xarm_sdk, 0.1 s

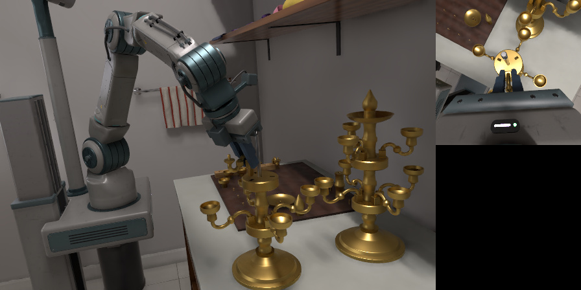R 397 -412 273, 39 24 -89, 51 -86 0, 13. Base. Camera 209 -1083 479, 18 96 -23, 97 -21 -10
arm.set_servo_cartesian([397.0, -412.3, 273.0, -179.7, -27.2, 30.5])
arm.set_gripper_position(101)
base.move(0.0, 0.0, 0.0)

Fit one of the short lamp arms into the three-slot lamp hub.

arm.set_servo_cartesian([396.7, -411.8, 265.2, -179.8, -27.3, 30.9])
arm.set_gripper_position(0)
